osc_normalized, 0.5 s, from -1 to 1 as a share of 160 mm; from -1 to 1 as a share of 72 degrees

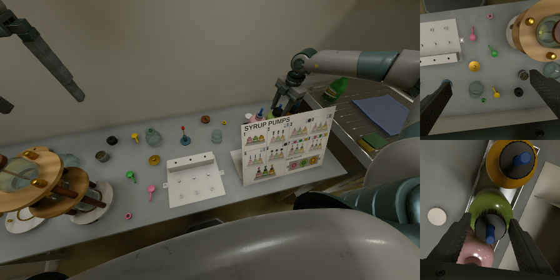R 572 -504 944, 0 0 -100, -98 -18 0, 62. L 455 258 1281, 0 0 -100, 0 100 0, 128. Base. Head -15 55. Camera 125 -20 1489, 55 -15 -82, -26 -97 0

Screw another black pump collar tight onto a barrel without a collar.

[-0.001, 0.002, 0.000, 0.002, -0.002, 0.820, 0.04, 0.000, 0.000, 0.000, 0.000, 0.000, 0.000, -1.00, 0.000, 0.000, 0.000, 0.000, 0.000]
